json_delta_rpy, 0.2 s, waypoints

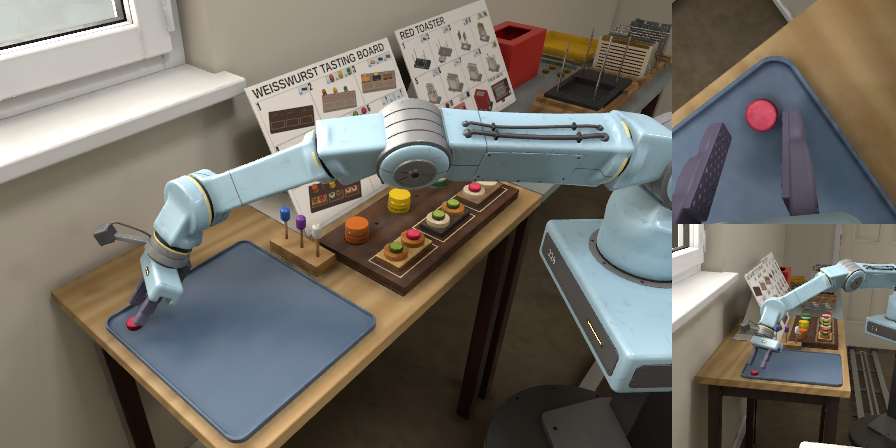R 877 37 40, 56 22 -80, 37 -93 0, 39. Camera 586 703 647, -3 -82 -57, -100 3 0

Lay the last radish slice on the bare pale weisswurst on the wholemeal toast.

{"arm": {"position": {"x": 1.0, "y": 0.4, "z": -3.0}}}
